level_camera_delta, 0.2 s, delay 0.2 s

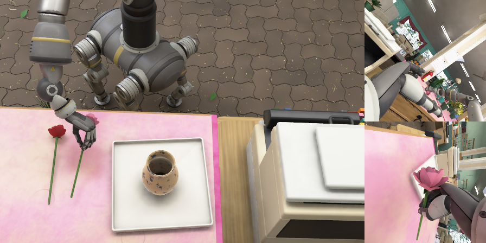R -229 1163 618, -5 81 -58, 100 9 3, 0, tips 14 33 104, 18 43 104, 4 44 105, -11 39 103, -24 41 92. L 227 959 1149, -93 -17 -33, -34 3 94, 81, tips 13 10 103, 18 -89 104, 3 -89 105, -11 -90 102, -24 -88 86. Camera 1554, 5 85 52, 100 -6 0

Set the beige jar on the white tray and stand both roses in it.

R500494500t499508497i499497499m500496498r500501500l500501500 L500500500
